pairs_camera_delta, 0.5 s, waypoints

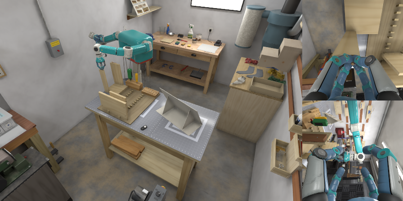R -584 -701 1978, 67 47 -58, -53 -25 -81, 56, tips 0 -34 123, 35 0 123, 0 35 123, -35 0 123. L -505 -333 1763, 5 80 60, 97 -18 16, 1, tips 0 7 123, 7 0 122, 0 -8 123, -8 0 122. Base. Camera 2123, 0 -77 -63

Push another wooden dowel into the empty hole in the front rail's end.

R: position x=-1 y=+1 z=-1 rotation rx=+0.1 ry=+0.0 rz=+0.0 grip=-1 thumb thumb_x=+0 thumb_y=+1 thumb_z=+0 index index_x=+0 index_y=+0 index_z=+0 middle middle_x=+0 middle_y=-1 middle_z=+0 ring ring_x=+0 ring_y=+0 ring_z=+0 | L: position x=+1 y=+6 z=+3 rotation rx=+0.3 ry=+0.4 rz=-0.5 grip=-1 thumb thumb_x=+0 thumb_y=+1 thumb_z=+0 index index_x=+0 index_y=+0 index_z=+1 middle middle_x=+0 middle_y=+1 middle_z=+0 ring ring_x=+1 ring_y=+0 ring_z=+0 | base forward=+0 left=+0 turn_left=+0.0
